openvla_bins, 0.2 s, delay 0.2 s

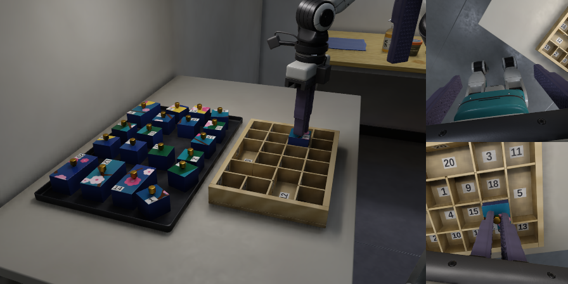R 208 -32 906, 0 88 48, 59 -38 71, 12. L 244 -75 390, 0 88 48, -38 -44 81, 128. Base. Camera 484, -1 -88 -48

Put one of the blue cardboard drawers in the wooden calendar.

128 132 130 128 128 128 0 128 128 128 128 128 128 255 128 128 128
